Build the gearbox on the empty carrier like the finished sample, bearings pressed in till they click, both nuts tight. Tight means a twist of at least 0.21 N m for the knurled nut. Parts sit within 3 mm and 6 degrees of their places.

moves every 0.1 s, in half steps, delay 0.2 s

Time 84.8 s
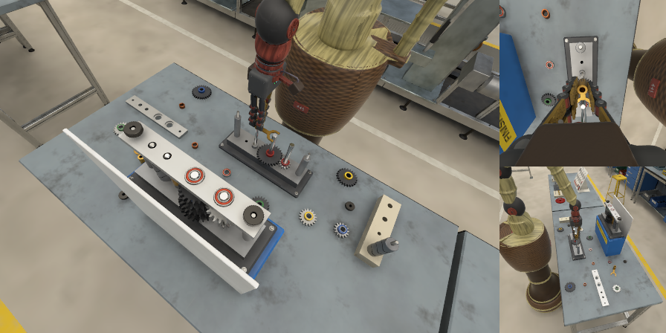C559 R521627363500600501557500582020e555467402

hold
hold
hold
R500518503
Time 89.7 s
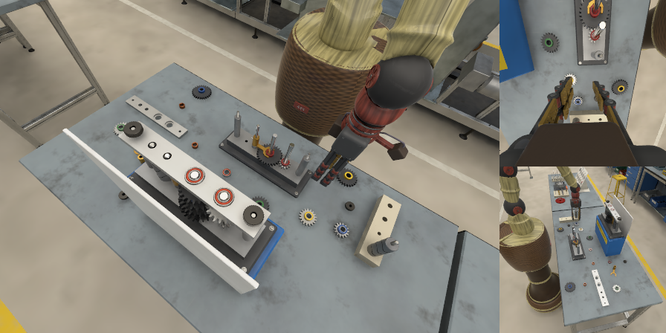C559 R565624318499600501557499582044e576470381

R572538430
R563558439
R553574448
R538588464496502499500
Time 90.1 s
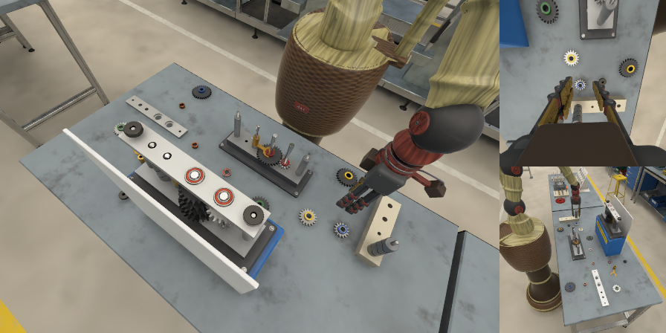C559 R581630302499600502557499582044e583478369

R523590478
R512576492
R506554500
R503528503
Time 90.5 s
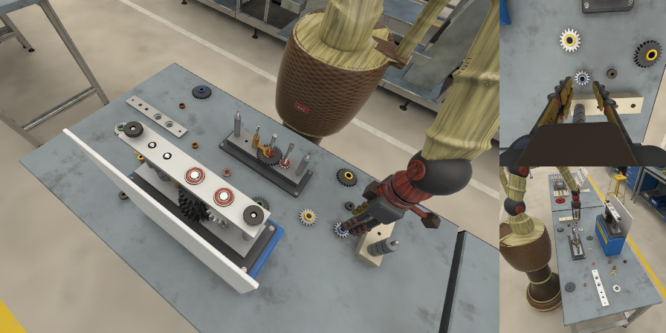C559 R588649294499600501558500581044e587492356

R500508503
hold
hold
R500520500
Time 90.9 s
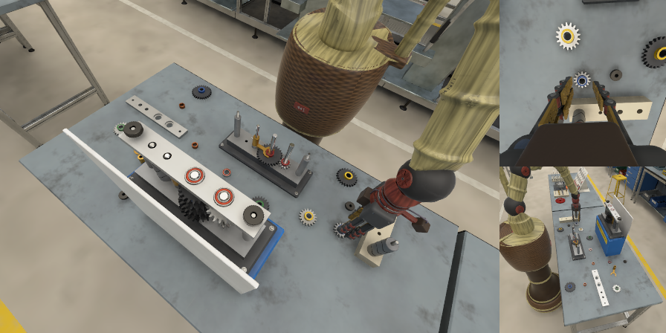C559 R588654294500600500558500581044e588497353

R500542500
R499546501
R500532500
R500516503
